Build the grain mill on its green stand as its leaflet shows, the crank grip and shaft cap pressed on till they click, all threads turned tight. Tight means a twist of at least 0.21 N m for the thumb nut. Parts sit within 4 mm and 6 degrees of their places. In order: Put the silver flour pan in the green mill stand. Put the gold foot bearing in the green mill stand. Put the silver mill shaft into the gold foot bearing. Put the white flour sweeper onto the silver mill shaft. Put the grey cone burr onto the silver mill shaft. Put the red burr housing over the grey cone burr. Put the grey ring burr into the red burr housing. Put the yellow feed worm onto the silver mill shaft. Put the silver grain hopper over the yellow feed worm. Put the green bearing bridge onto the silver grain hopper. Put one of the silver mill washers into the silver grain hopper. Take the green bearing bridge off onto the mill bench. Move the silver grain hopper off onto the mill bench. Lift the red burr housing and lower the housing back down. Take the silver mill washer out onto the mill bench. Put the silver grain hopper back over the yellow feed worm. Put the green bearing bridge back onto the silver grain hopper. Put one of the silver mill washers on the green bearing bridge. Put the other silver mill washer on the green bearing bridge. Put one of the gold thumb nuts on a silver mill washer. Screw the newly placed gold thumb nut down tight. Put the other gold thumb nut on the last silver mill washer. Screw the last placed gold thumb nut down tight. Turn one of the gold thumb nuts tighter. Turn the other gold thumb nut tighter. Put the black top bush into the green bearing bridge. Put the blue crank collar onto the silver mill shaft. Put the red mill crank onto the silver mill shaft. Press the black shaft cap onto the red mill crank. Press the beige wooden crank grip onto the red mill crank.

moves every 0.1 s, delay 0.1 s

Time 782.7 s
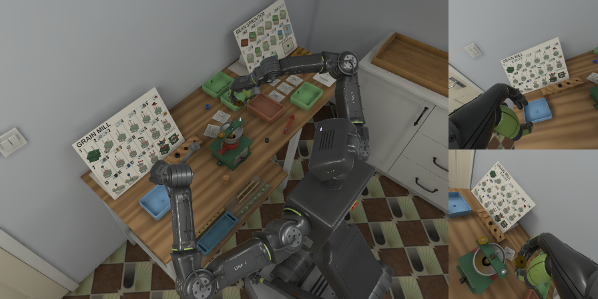C554 R512746487500600499407500536020t515530624i523566625m505564625r490543556l478542551e609709499 L452742399514597522585500448033t515477625i524429626m506430625r490460566l479461560e478733309

hold
hold
Rt500518494m501492497
hold
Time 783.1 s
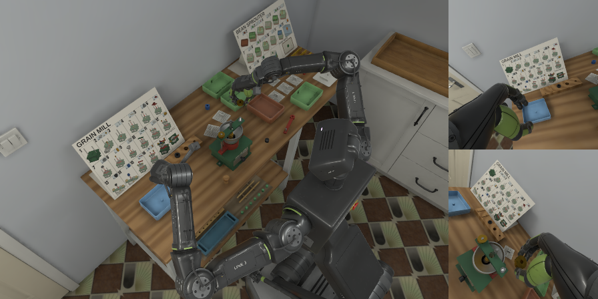C554 R513746488500600499407500537020t515530624i523566625m505564625r490543556l478542551e610709500 L452742400514596522585499448033t515477625i524429626m506430625r490460566l479461560e478733311

hold
hold
hold
hold
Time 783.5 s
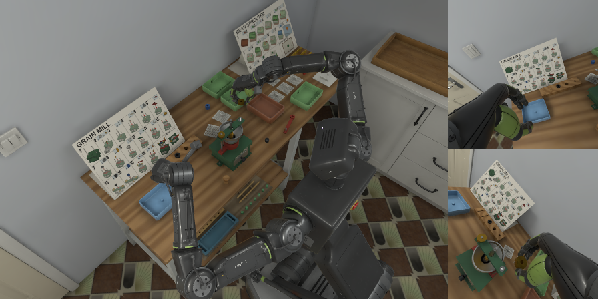C554 R514746489500600499407500537020t514530624i524566625m506564625r490543556l478542551e610709500 L453742401514597522585500447033t515477625i524429626m506430625r490460566l479461560e478733311

hold
R501511499
R501523499t503518494
R501531499
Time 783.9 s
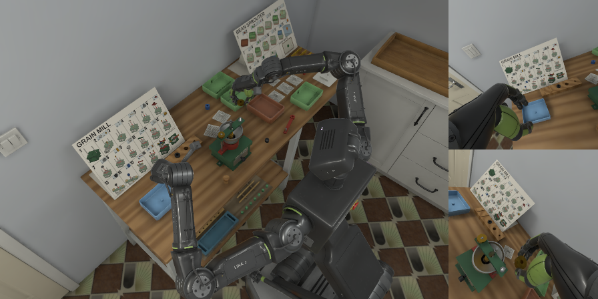C554 R513746488500600499407500537020t514530624i524566625m506564625r490543556l478542551e610709500 L453742400514596522585500447033t515477625i524429626m506430625r490460566l479461560e478733311

R500532499
R501526498
R501516498
R501507499
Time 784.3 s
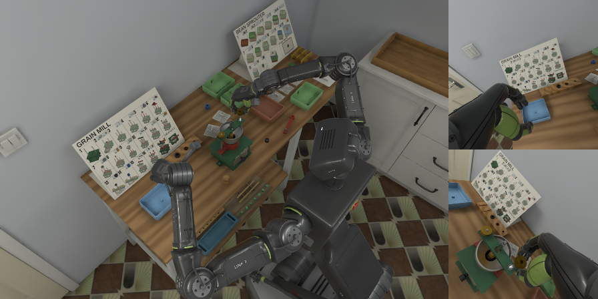C554 R513761488500600499407501537020t515530624i524566625m506564625r490543556l478542551e610714503 L453742400514596522585499447033t515477625i524429626m506430625r490460566l479461560e478733311

hold
R502499500500499500500
hold
hold
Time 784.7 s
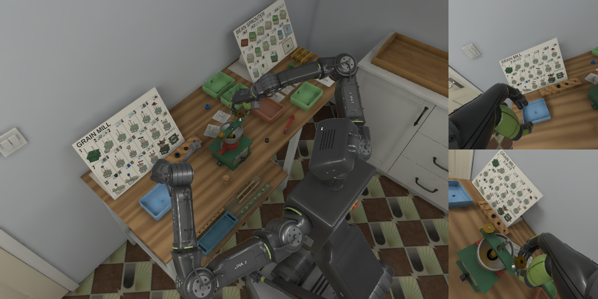C554 R513763487500600499407500537020t515530624i524566625m506564625r490543556l478542551e610715503 L453742400514596522585500447033t515477625i524429626m506430625r490460566l479461560e478733311

R502501501
R503502501500500501500
R503503501
R503503501e502498499
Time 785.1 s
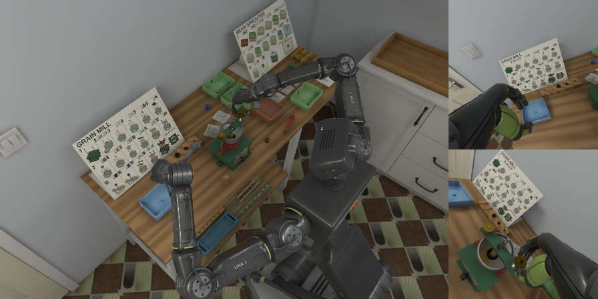C554 R513763488500600499407500536020t515530624i524566625m506564625r490543556l478542551e610715504 L453742400514596522585500447033t515477625i524429626m506430625r490460566l479461560e478733311

Re501498499
hold
hold
R501499499
R501500499t503518494i498489496
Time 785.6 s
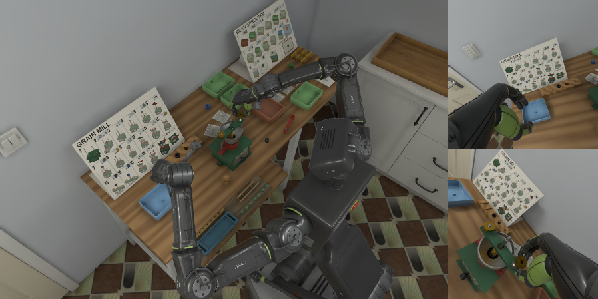C554 R513765488499600499407500536020t515530624i524566625m506564625r490543556l478542551e611715504 L453742400514596522585499447033t515477625i524429626m506430625r490460566l479461560e478733311

R501502499
R501503500
R501504500
R501505500
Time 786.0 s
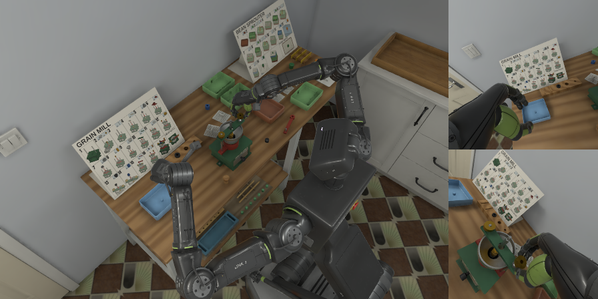C554 R513765488499600499407500536020t515530624i524566625m506564625r490543556l478542551e610715504 L453742400514596522585500447033t515477625i524429626m506430625r490460566l479461560e478733311

R501505499500500501500
R502504499
R502502499
R501500499
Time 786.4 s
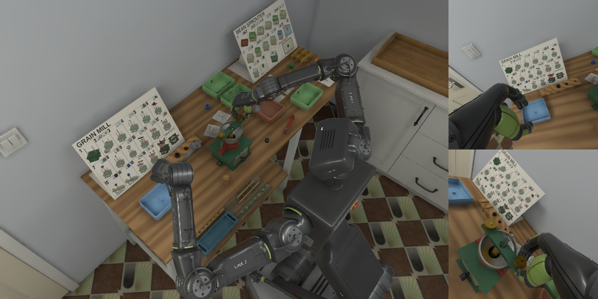C554 R513768488499600499407499536020t515530624i524566625m506564625r490543556l478542551e611716504 L453742400514596522585500447033t515477625i524429626m506430625r490460566l479461560e478733311

R501499499
hold
Rt502514496i499492498m500494498
Rt501505499i500497499m500498499
Rt500499500i500501500m500501500
Rt500497500i500503500m500503500
Rt500496500i499505500m500504500
Rm500503500
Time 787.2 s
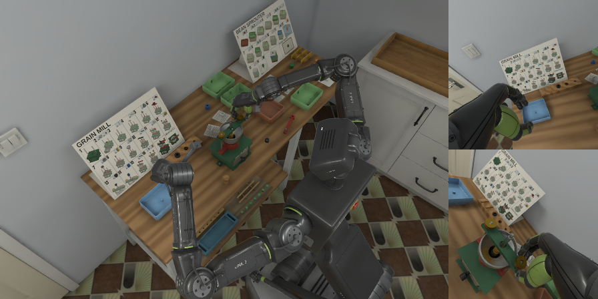C554 R513768488499600499407499536024t515528624i524568625m506566625r490543556l478542551e610716504 L453742400514596522585500447033t515477625i524429626m506430625r490460566l479461560e478733311

Ri499500500m500502500
Rt500498500i500498500m500502500r500498503l500499501
Rt500498500i501499500r500498506l501498505
Rr500499505l500499504
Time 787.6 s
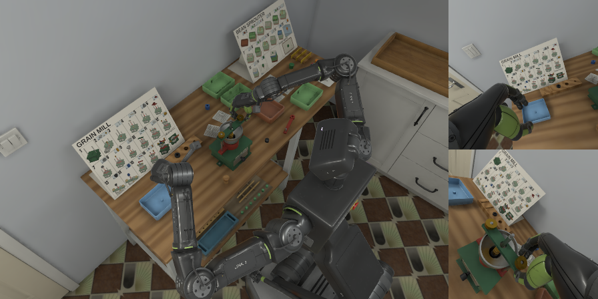C554 R513768488499600499407499536030t515525624i523570625m506570625r490542556l478541551e610716504 L453742400514596522585500447033t515477625i524429626m506430625r490460566l479461560e478733311

Rr500500503l500499503
Ri500501501r500500502l500500502
Rr500500502
R501499501r500500502l501500502
R498499508500500499500r500500502
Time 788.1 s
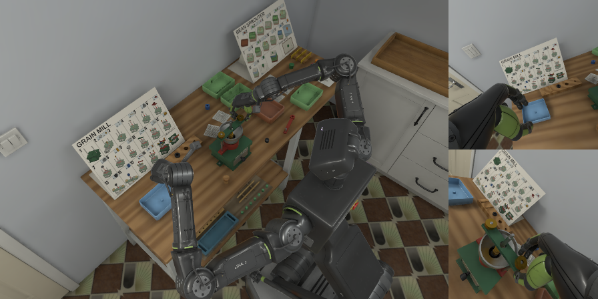C554 R513768488499600499407499536032t515523624i524571626m506570625r490541563l478540557e610716504 L453742400514596522585500447033t515477625i524429626m506430625r490460566l479461560e478733311

R494499513r500500502l500500502
R491499504r500500502
R490499491
R493499482l501499501
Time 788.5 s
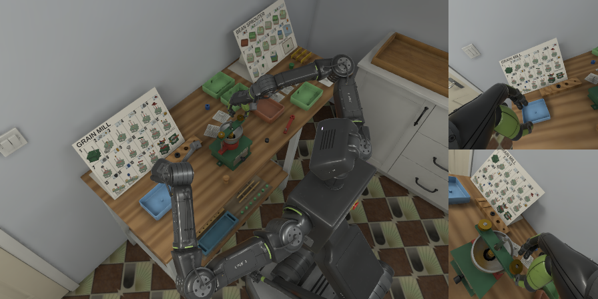C554 R511768491500600499407500536036t513519625i524571626m506570625r490541565l478540559e608717504 L453742400514596522585500447033t515477625i524429626m506430625r490460566l479461560e478733311

R498499478t506507500
R507498481t508510500
R517499489e512495499
R521499504t500501500
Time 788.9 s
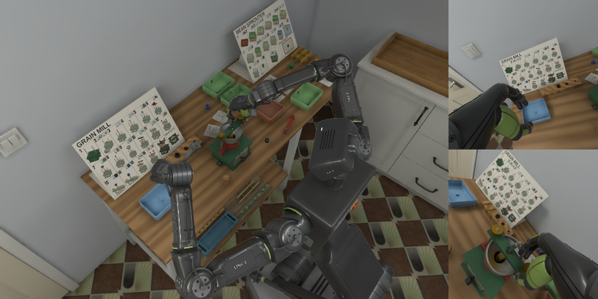C554 R511768483500600499407500536032t516524625i524571626m506570625r490541566l479539560e606715503 L452742400514596522585499447033t515477625i524429626m506430625r490460566l479461560e478733311

R519499516t498499500
R513500525t498498500
R506501526m499492498
R494501516i498494499m500495499
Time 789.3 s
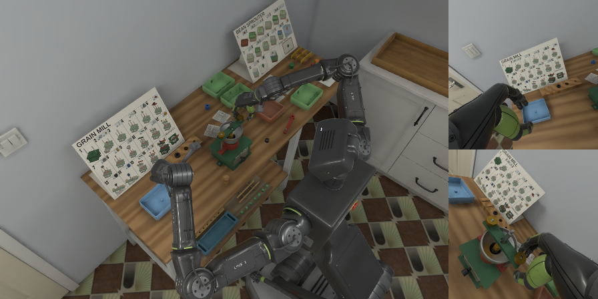C554 R516768488499600499406499535036t515524625i525576626m506574626r490541566l479539560e613717505 L452742400514596522585499448033t515477625i524429626m506430625r490460566l479461560e478733311

R483500503m500499500
R481499492i500499499m500501500
R486499485
R492498481i500501500
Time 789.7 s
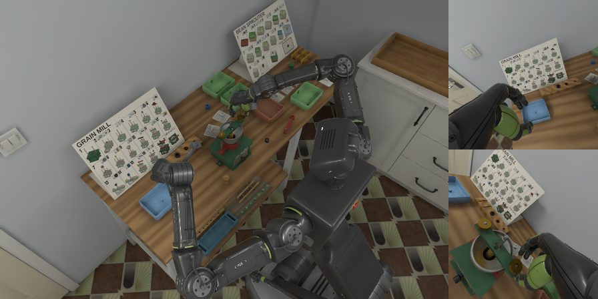C554 R510769490500600499407500536036t510519625i524570625m506570625r490541566l479539560e608717504 L453742401514596522585500447033t515477625i524429626m506430625r490460566l479461560e478733311

R498499479t507507499e492491494
R508499483t507510499
R518499490
R521498504t500501500
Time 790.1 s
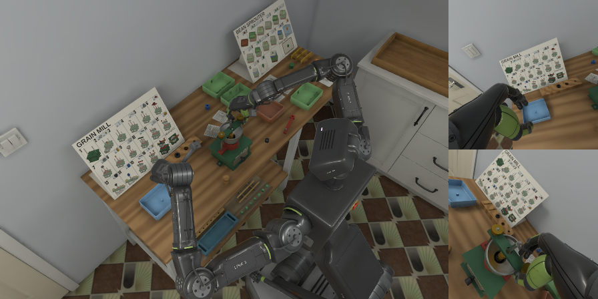C554 R510769483500600499407500536033t516523624i524571625m506571625r490541566l479539560e606714503 L452742400514596522585499447033t515477625i524429626m506430625r490460566l479461560e478733311

R518499516t499498500
R513501524
R506501526m499492498
R494501517i499494499m500494499
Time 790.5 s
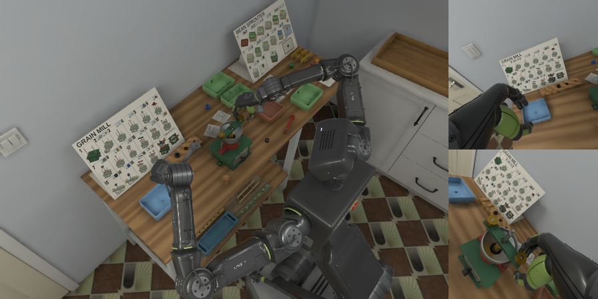C554 R516768489499600499407500536036t516523624i525576626m506573625r490541566l479539560e613717505 L452742400514596522585499448033t515477625i524429626m506430625r490460566l479461560e478733311

R483500504m500499500
R481499492i500499500
R486499485
R493498481e488491494
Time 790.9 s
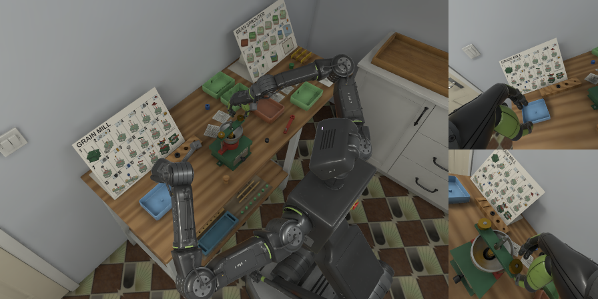C554 R510769490500600499407500536037t511518624i524570625m506570625r490541566l479539560e608717504 L453742401514596522585500447033t515477625i524429626m506430625r490460566l479461560e478733311

R498498479t506507500
R508499483t506510500
R518500490t502505500
R521499504t500501500
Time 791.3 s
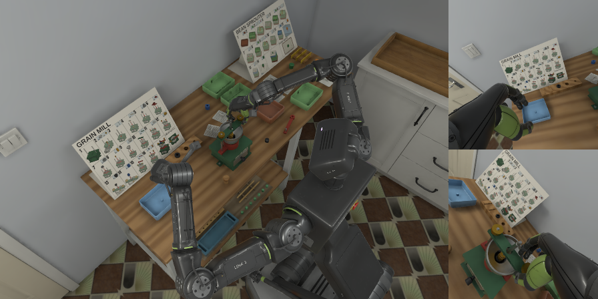C554 R511769483500600499407500536031t516524624i524571625m506570625r490541566l479539560e606714503 L452742400514596522585499447033t515477625i524429626m506430625r490460566l479461560e478733311

R518499516t499499500
R513500525t499498500
R506501526m499492498
R494501517m500494499
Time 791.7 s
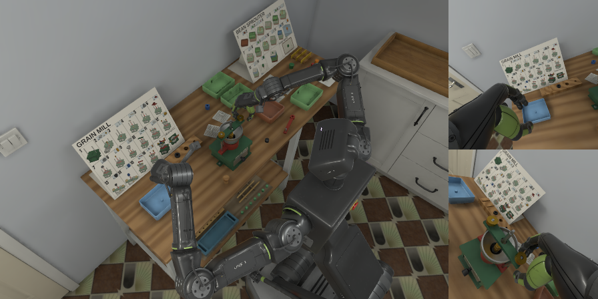C554 R516769489499600499407500536036t515523624i525576626m506572625r490541566l479539560e613717505 L452742400514596522585499448033t515477625i524429626m506430625r490460566l479461560e478733311

R483500504i499494499m500499500
R481499492i500499500
R486499485m500501500e483492494
R492498481m500501500
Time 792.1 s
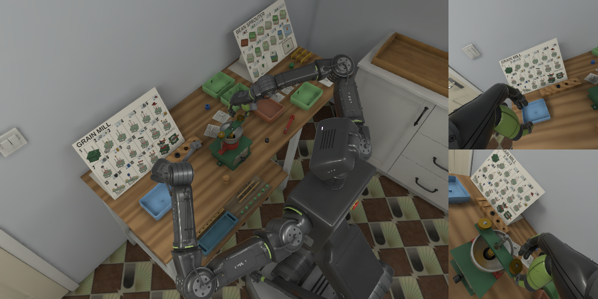C554 R510769490500600499407500536036t510519624i524570625m506570625r490541566l479539560e608717504 L453742401514596522585500447033t515477625i524429626m506430625r490460566l479461560e478733311

R498498479t507507500
R508499483t507510500
R518499490t503505500
R521499504t500501500
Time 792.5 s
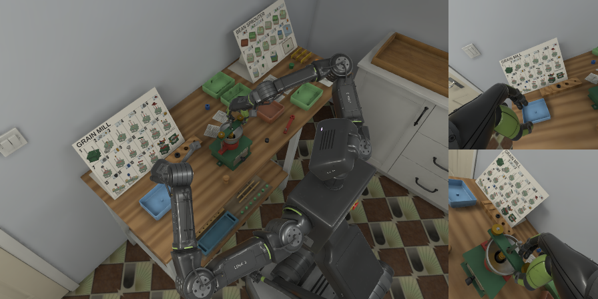C554 R511769483500600499407500536032t516524624i524570625m506571625r490541566l479539560e606714503 L452742400514596522585499447033t515477625i524429626m506430625r490460566l479461560e478733311

R518499516t498499500
R513500525
R506501526t499499500m499492499
R494501517m499494499
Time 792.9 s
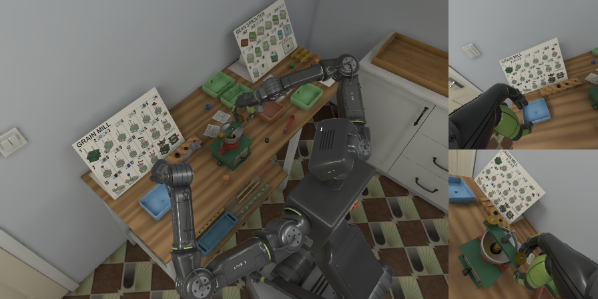C554 R516768488499600499406499535036t515523624i525575626m507575626r490541566l479539560e613717505 L452742400514596522585499448033t515477625i524429626m506430625r490460566l479461560e478733311

R483500504i498494499m500499500
R481499492i499499500e478492494
R486499485
R493498481m500501500
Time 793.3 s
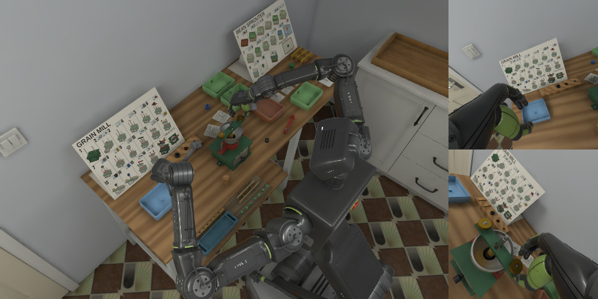C554 R510769490500600499407501536036t510519625i523570625m506570625r490541566l479539560e608717504 L453742401514596522585500447033t515477625i524429626m506430625r490460566l479461560e478733311

R498499479t507507500
R507499483t507509499i501500500
R518499490t503505499
R521498504t500501500
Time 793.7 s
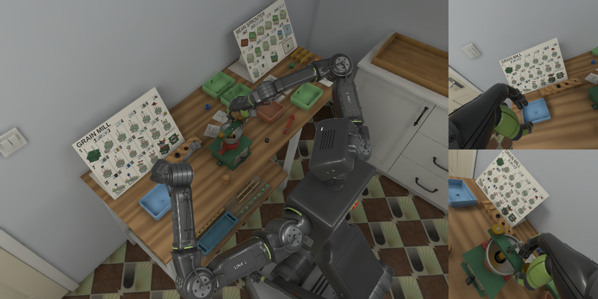C554 R510769483500600499407500536033t516523624i523570625m506571625r490541566l479539560e606714503 L452742400514596522585499447033t515477625i524429626m506430625r490460566l479461560e478733311

R518499516t499499500
R513501525
R506501526t499499500m499492498
R494501517i498495499m499494499
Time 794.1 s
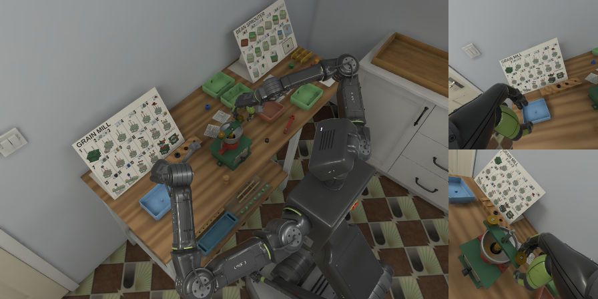C554 R516769489499600499407500536036t516523624i526576626m506573626r490541566l479539560e613717505 L452742400514596522585499448033t515477625i524429626m506430625r490460566l479461560e478733311

R483500504i498494499m500499500
R481499492i499499500e478492494
R486499485
R493498481m500501500
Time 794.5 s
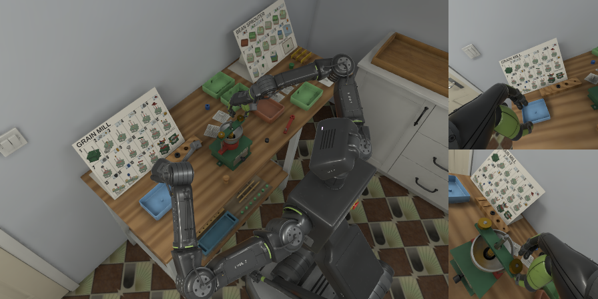C554 R510769490500600499407501536036t510519624i523570625m506570625r490541566l479539560e608717504 L453742401514596522585500447033t515477625i524429626m506430625r490460566l479461560e478733311

R498498479t507507500
R507499483t507509500
R517499490t503505500
R521499504t500501500
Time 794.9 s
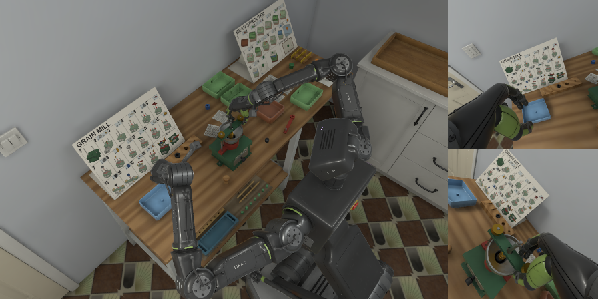C554 R510769483500600499407500536033t516523624i523570625m506571625r490541566l479539560e606714503 L453742400514596522585499447033t515477625i524429626m506430625r490460566l479461560e478733311

R519499516t499499500
R513500524
R507501524t499499500m499492499
R497501509m500495499
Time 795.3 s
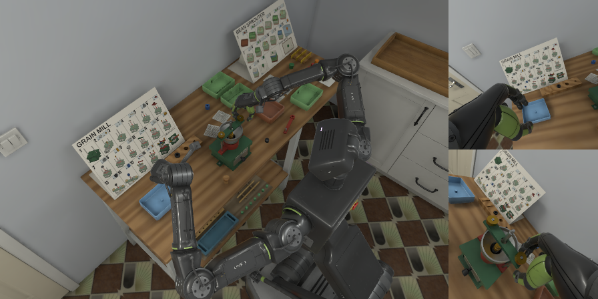C554 R516769489499600499407500536036t516523624i524576626m506573625r490541566l479539560e613717505 L452742400514596522585499448033t515477625i524429626m506430625r490460566l479461560e478733311

R489500492i499494499m500499500
R490499488
hold
Ri501501500
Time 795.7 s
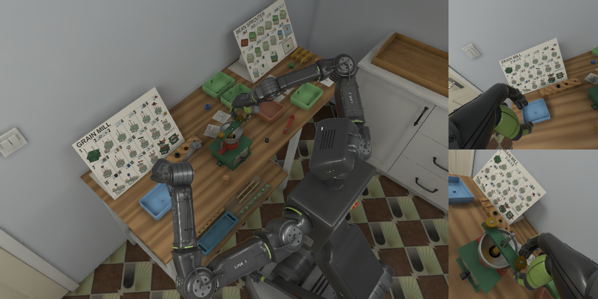C554 R513769488500600499407500536032t515523624i523570625m506570625r490541566l479539560e610717504 L453742400514596522585500447033t515477625i524429626m506430625r490460566l479461560e478733311

R502499501
hold
hold
R498499508e499498499
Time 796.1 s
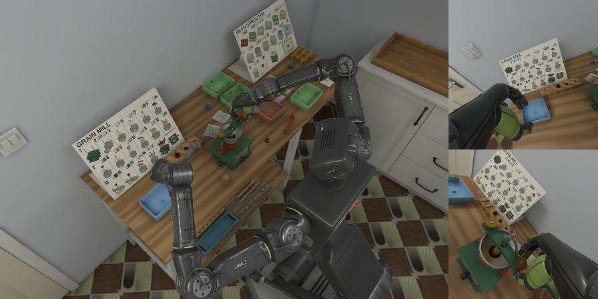C554 R513769488500600499407500536032t515523624i524571625m506570625r490541566l479539560e610716504 L453742400514596522585500447033t515477625i524429626m506430625r490460566l479461560e478733311

R495499514
R493499504500500500500
R491499491
R493499482t501505499
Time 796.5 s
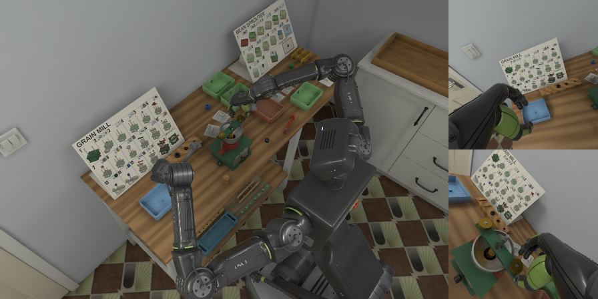C554 R511769491500600499407500536037t514518625i524571625m506570625r490541566l479539560e608716504 L453742400514596522585500447033t515477625i524429626m506430625r490460566l479461560e478733311

R497499479t504508499
R507498483t505510499
R518499490
R521499503t500501500
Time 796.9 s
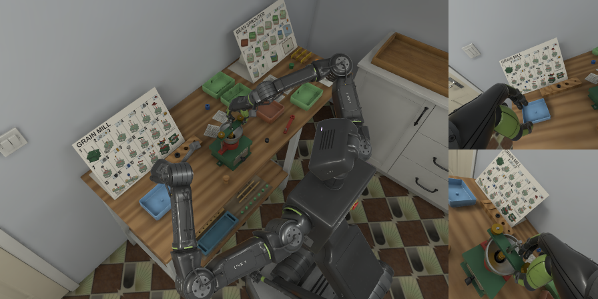C554 R511769483500600500407500536031t516524624i524571625m506570625r490541566l479539560e606714503 L452742400514596522585499447033t515477625i524429626m506430625r490460566l479461560e478733311

R518499516t499498500
R513501524
R507501525m499492498
R494501516i498494499m499495498
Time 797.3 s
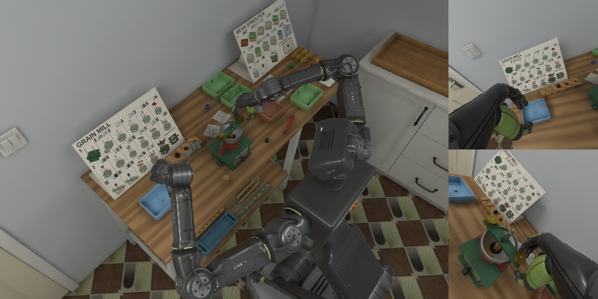C554 R516769489500600499407500536036t515523624i525576626m506572626r490541566l479539560e613717505 L452742400514596522585499448033t515477625i524429626m506430625r490460566l479461560e478733311

R483500504i498493499m500499499e481495496
R481499492i499499500m500501500
R486498486
R492498481m500501501
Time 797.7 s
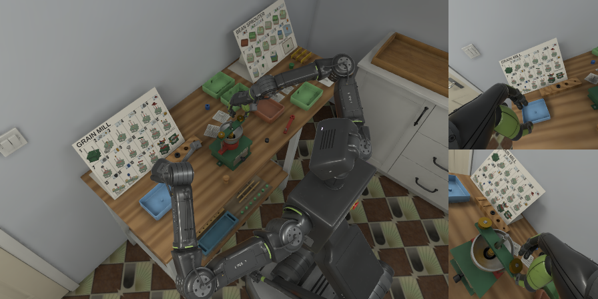C554 R511770491500600499407501536033t513521624i523570625m506570624r490541566l479539560e608716504 L453742401514596522585500447033t515477625i524429626m506430625r490460566l479461560e478733311

R498499479t507506500
R508499482t507509500
R518499490
R520499504t500501500
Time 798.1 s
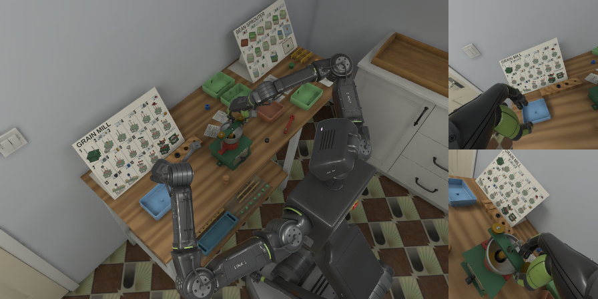C554 R510770483500600499407500536033t516522624i523571625m506571625r490541566l479539560e606714503 L453742400514596522585499447033t515477625i524429626m506430625r490460566l479461560e478733311

R518499516t498499500
R513500525
R507501526t499499500m499491498
R495501517i499494499
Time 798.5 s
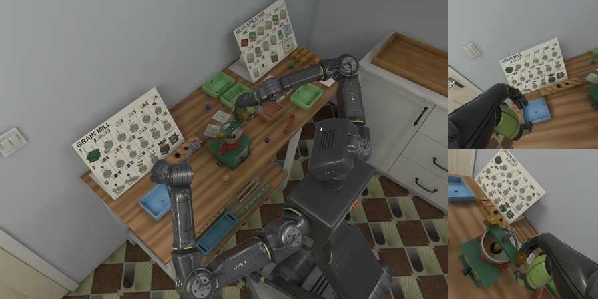C554 R516769489500600499407500536036t515523624i524576626m506573626r490541566l479539560e613717505 L452742400514596522585499448033t515477625i524429626m506430625r490460566l479461560e478733311

R483500504i500494499m500499499e480495496
R480499492i500499500m500501500
R485499485
R493499481
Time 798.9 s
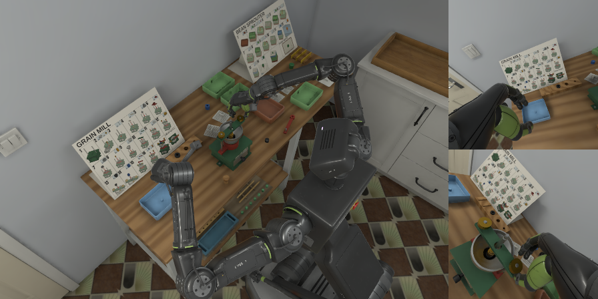C554 R510770490501600499407501536036t510519624i524570625m506570625r490541566l479539560e608716504 L453742401514596522585500447033t515477625i524429626m506430625r490460566l479461560e478733311

R499499479t507506500
R508498483t507509500
R517499490
R520499504t500501500
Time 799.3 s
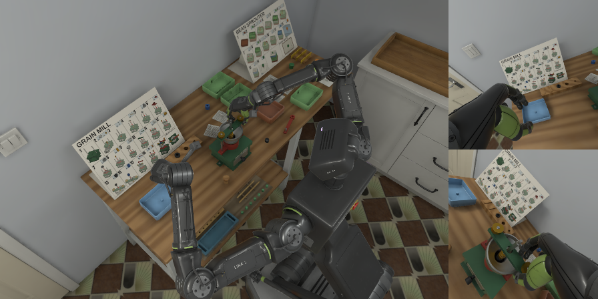C554 R511770483500600500407500536032t516523624i523570625m506571625r490541566l479539560e606714503 L452742400514596522585499447033t515477625i524429626m506430625r490460566l479461560e478733311

R518499516t499499500
R513500525
R507501526t499499500m499492498
R495501517m500495499
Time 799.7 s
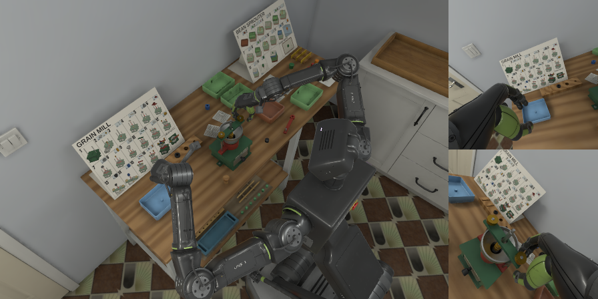C554 R516769489500600499407500536036t516523624i525576626m506572625r490541566l479539560e613717505 L452742400514596522585499448033t515477625i524429626m506430625r490460566l479461560e478733311

R483500503i499495499m500499500e481495496
R480499492i500499500
R486499486m500501500
R493498481
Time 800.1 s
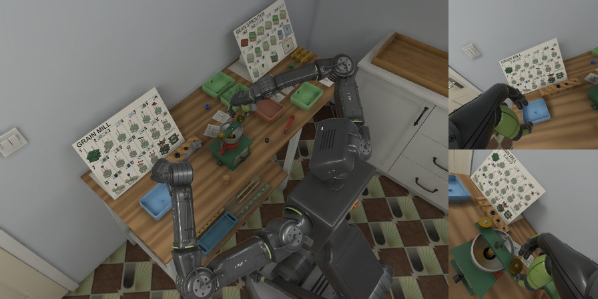C554 R510770490501600499407501536036t510519625i523570625m506570625r490541566l479539560e608716504 L453742401514596522585500447033t515477625i524429626m506430625r490460566l479461560e478733311

R498498479t507506500
R508499483t507509499
R518499490
R521499504t500501500
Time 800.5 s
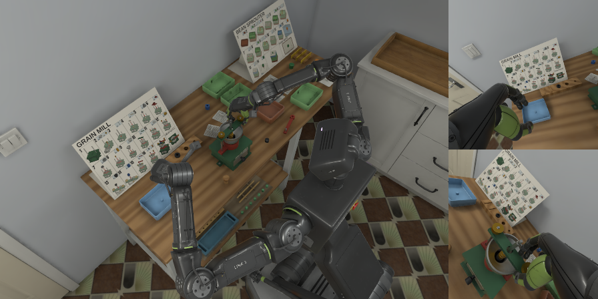C554 R510770483500600500407500536033t516522624i524570625m506571625r490541566l479539560e606714502 L453742400514596522585499447033t515477625i524429626m506430625r490460566l479461560e478733311

R518499516t499499500
R513501525
R507501526t499499500m499491499
R495501517
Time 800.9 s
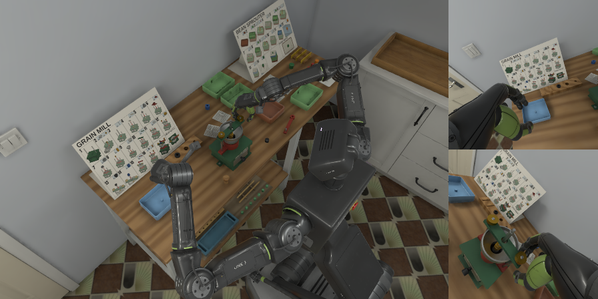C554 R516770488499600499406500535037t516523624i525576626m507574626r490541566l479539560e613717504 L452742400514596522585499448033t515477625i524429626m506430625r490460566l479461560e478733311

R483500504i499494499m500499500e480496497
R480499492i500499500m500501500e477492494
R485499485
R493498481i500501500
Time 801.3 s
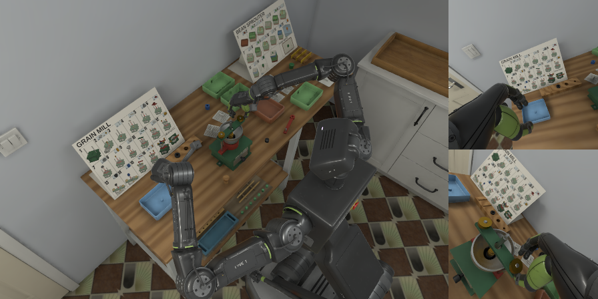C554 R510770490501600499407501536036t510519624i524570625m506570625r490541566l479539560e608716504 L453742401514596522585500447033t515477625i524429626m506430625r490460566l479461560e478733311

R499498479t507507500
R508499483t507509500
R517499491t503505500
R521499504t500501500
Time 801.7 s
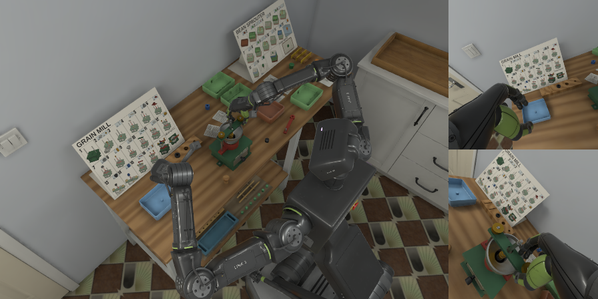C554 R511770483500600500407500536032t516524624i524572625m506571625r490541566l479539560e606714502 L452742400514596522585499447033t515477625i524429626m506430625r490460566l479461560e478733311

R519499516t499499500
R513500525
R506501526t499499500m499491498
R494501517i499494499
